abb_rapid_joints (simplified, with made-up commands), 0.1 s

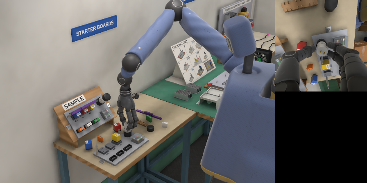R joints 121 9 -115 113 -59 23 32, 614 112 77, -4 2 -100, -95 32 4, 34, tips 0 -28 176, 15 28 178, -15 29 178. Torso joints 580. Camera -343 1392 1069, 51 -74 -45, -83 -56 -1
MoveAbsJ [121.5,8.7,-114.9,112.6,-58.7,23.0,32.2], v10, fine, tool0;
g_MoveTo 33.7;
Set_thumb [0.0,-27.8,176.4];
Set_index [15.2,27.8,178.2];
Set_middle [-15.2,28.9,177.9];
Set_torso [579.9];

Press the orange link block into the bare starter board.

g_MoveTo 36.1;
Set_thumb [0.0,-30.0,176.4];
Set_index [15.2,28.4,178.1];
Set_middle [-15.2,28.3,177.8];
